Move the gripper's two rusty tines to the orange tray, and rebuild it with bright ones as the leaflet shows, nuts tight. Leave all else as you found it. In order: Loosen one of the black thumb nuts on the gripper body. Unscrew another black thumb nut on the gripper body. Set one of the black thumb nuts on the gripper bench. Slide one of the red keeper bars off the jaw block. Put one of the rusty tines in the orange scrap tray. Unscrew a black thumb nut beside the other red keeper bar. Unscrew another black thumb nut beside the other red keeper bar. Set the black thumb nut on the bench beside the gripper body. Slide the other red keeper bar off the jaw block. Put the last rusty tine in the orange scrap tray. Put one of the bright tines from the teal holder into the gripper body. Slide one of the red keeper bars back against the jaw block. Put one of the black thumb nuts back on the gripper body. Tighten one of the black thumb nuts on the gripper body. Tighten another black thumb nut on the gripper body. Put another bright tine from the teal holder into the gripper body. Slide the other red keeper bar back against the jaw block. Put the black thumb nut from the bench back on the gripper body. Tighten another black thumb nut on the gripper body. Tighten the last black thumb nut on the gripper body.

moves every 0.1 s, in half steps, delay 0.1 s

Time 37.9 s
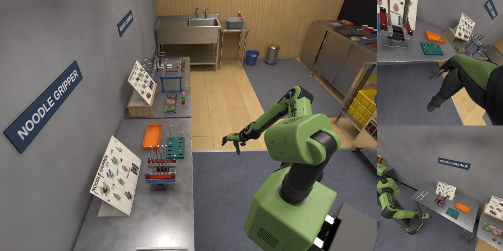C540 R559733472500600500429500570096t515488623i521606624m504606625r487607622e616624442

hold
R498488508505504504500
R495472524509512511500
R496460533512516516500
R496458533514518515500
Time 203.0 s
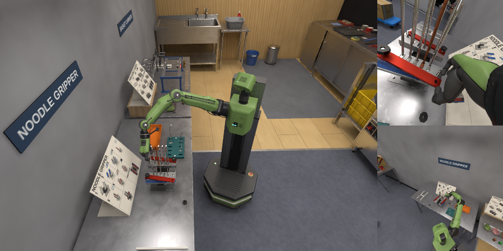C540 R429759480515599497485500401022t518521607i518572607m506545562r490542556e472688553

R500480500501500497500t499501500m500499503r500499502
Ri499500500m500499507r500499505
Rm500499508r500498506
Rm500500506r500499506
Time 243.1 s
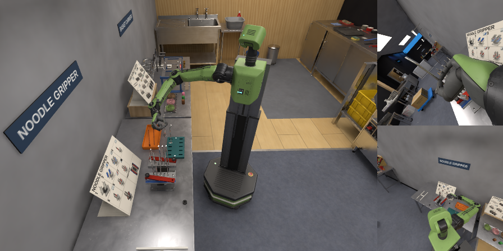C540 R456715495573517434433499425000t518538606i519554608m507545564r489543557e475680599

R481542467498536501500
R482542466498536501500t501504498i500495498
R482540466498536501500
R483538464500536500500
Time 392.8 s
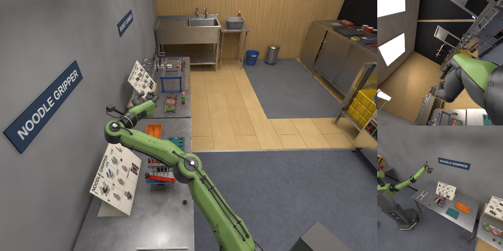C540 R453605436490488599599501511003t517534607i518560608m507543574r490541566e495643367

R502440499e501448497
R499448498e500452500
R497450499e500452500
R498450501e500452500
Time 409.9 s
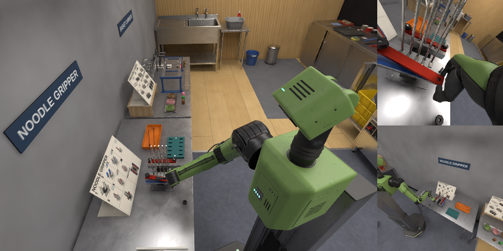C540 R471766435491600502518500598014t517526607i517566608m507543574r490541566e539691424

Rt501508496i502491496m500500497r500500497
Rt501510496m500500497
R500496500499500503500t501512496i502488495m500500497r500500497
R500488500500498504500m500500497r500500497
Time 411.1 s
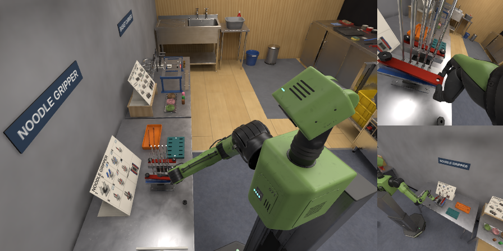C540 R471758435479598503516500599013t518527607i518565608m507544564r490542557e543687430

R502498515501488506500
R503500517501486506500
R502500520500486504500
R501500518500488504500
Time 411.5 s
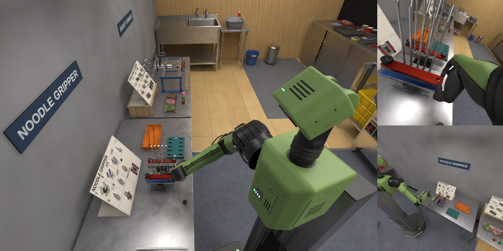C540 R471757438476597502508500600013t518527607i517566608m507544563r490542556e546683435

R500498516500488504500
R500498516500488504500
R500500512499492503500
hold
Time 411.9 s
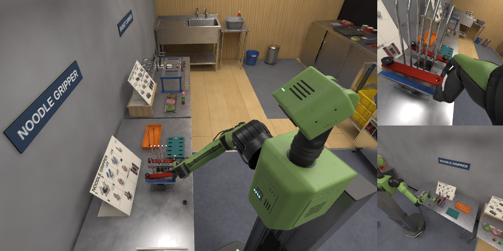C540 R471757442473596500500500600013t518527607i517566608m507544563r490542556e548680438

hold
hold
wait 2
R500502500
R500506500499500498500
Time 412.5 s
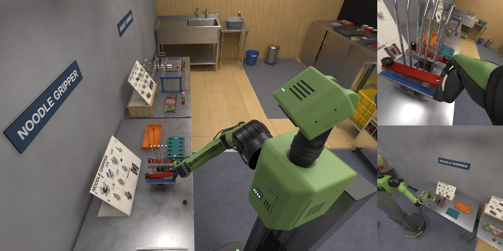C540 R471758442473596500499500600013t518527607i517566608m507544563r490542556e548680438

R500510500501500497500
R500510500500500496500
R500512500500500496500
R502518499500500493500
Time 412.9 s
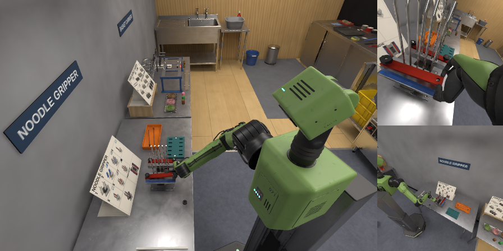C540 R471759442475597500499500600013t518527607i517566608m507544563r490542556e547681437

R501520502500500493500
R500520500499500491500
R500520500499500491500
R502518499500500493500
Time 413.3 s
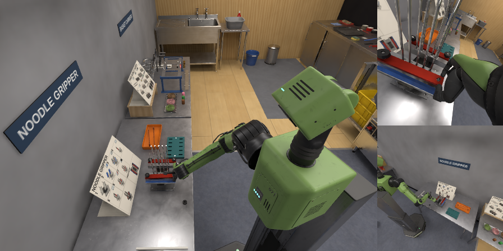C540 R472764442481598500499500600013t518527607i518566608m507544563r490542556e546684433

R502510499500500496500
hold
hold
hold
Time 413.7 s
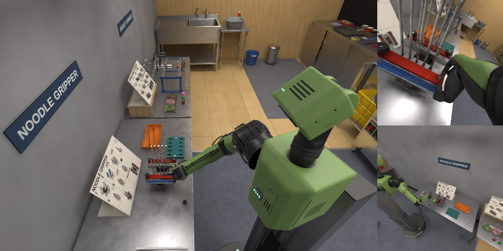C540 R472765442483598500499500600013t518527607i518566608m507544563r490542556e545685432

Rt500507497i501493497
Rt500501500i500499500
Rt500499500i500501500
Rt500497500i500503500
R500502500t500495501i500504500
Ri499504500
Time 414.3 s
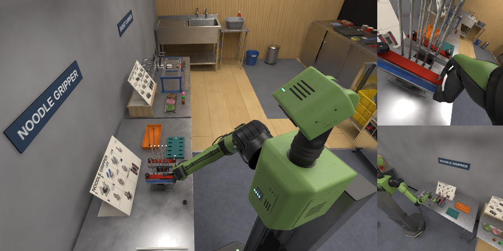C540 R472766442483598500499500600017t518524607i517569608m507544563r490542556e545685432

R500500500t499498500m500500502r500499501
Ri499503500
R500492500501500502500
R500474500501500509500i500502500r500500501
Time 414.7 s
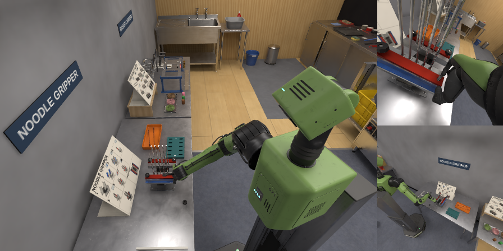C540 R472765442483598500499500600021t517522607i517572608m507544565r490541557e545685433

R500460500500500516500i500501500m500499503r500500503
R502460499500500516500i500499500m500499505r500499506
R502470499500500512500i500499500m500500506
R500486500m500500506r500499505
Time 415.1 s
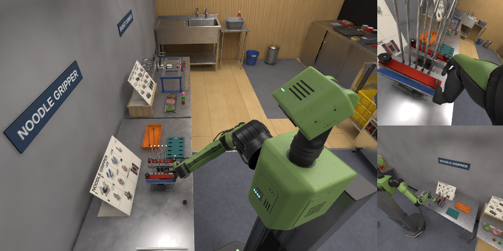C540 R472758442473596500499500600021t517522607i517572608m507543570r490540563e548679439

hold
R499500498r500500502
Rm500500501r500500501
hold
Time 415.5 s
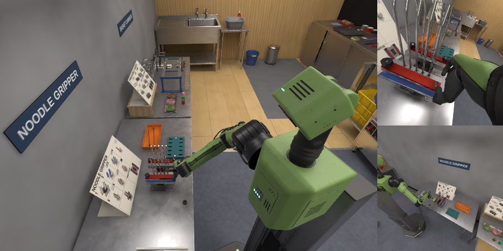C540 R471757442472596500499500600020t517522607i517572608m507543573r490540565e548679439

hold
hold
hold
R500502500
hold
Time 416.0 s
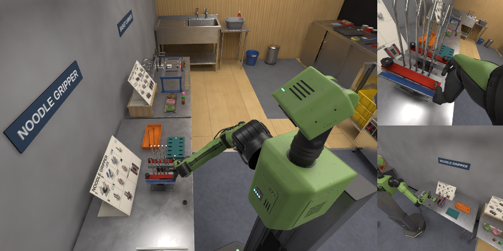C540 R471757442472596500499500600020t517522607i517572608m507543574r490540566e548679439

hold
hold
R495490484499482498500t500497500i500503500
R490480467500464496500
R491482454499450494500
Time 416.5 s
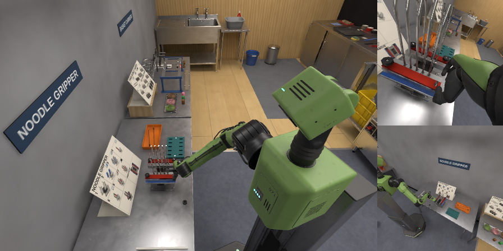C540 R471756440473596497491500600022t517521607i517573608m507543574r490540566e549677440

R497494448498444492500
R505512446498440489500
R513528448497438488500
R522546454498438489500
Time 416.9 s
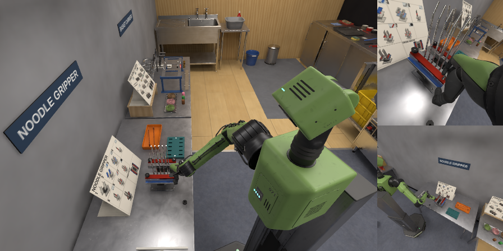C540 R471756430483598487453503588025t517519607i517575608m507543574r490540566e552676442

R528558460499438491500
R532566467500438493500
R535570472504438495500
R534568480507438500500
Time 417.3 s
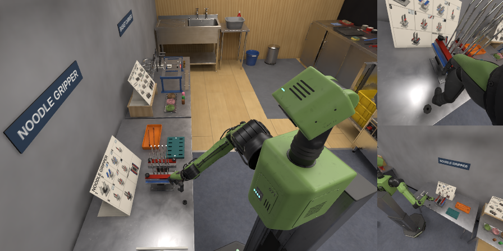C540 R478770421498599483417507555025t517519607i517575608m507543574r490540566e558680437

R531564482509438504500
R530558487512438509500
R526552489514442512500
R524544490515448514500
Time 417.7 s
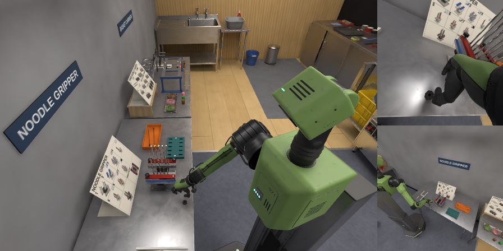C540 R483781419499599490402501520025t517519607i517575608m507543574r490540566e562685431

R522536489515456514500
R517528490512468512500
R512518493507480508500
R507510496505490504500
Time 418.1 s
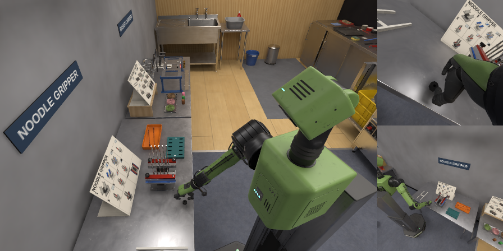C540 R487789417491600498401491491025t517519607i517575608m507543574r490540566e563688427

hold
R500500500500500500500
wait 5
R500498500
hold
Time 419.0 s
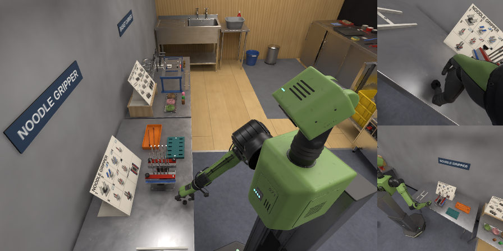C540 R487789417491600499401491489025t517519607i517575608m507543574r490540566e563688427

hold
hold
R498512501500502500500
R497522502500504500500
R498526501500504500500
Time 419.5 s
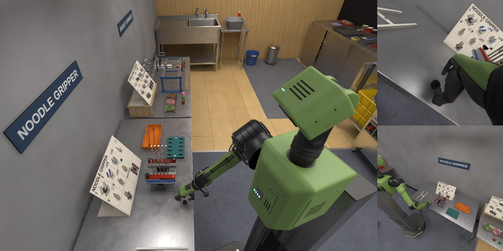C540 R487791417491600499401491491025t517519607i517575608m507543574r490540566e562690425

R498524501
R500520500500502500500
R499516498500502500500
R500510500
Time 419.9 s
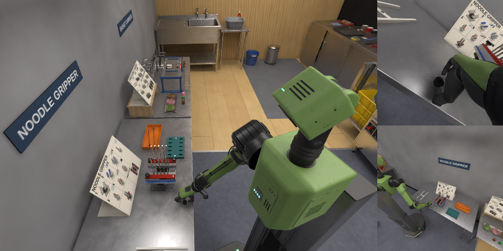C540 R487795417491600499401491492025t517519607i517575608m507543574r490540566e560692422

hold
hold
hold
Rt500504500i500495500
hold
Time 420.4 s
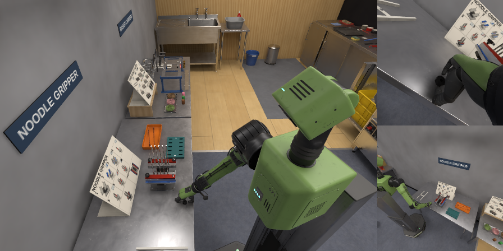C540 R487796417491600499401491492022t517521607i517572608m507543574r490540566e559693421

Ri500495500
Ri500495500
Rt500503499i500495500
Ri501495500
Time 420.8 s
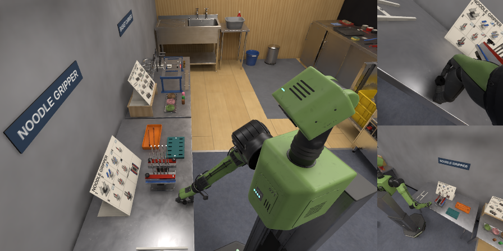C540 R487796417491600499401491492015t517525606i517566608m507543574r490540566e559692421

Rt501503500i501495500
Rt500499500i500499500
Rt500501499i500498498m500500499r500500499
Rt500503499i500497498m500500497r500500497
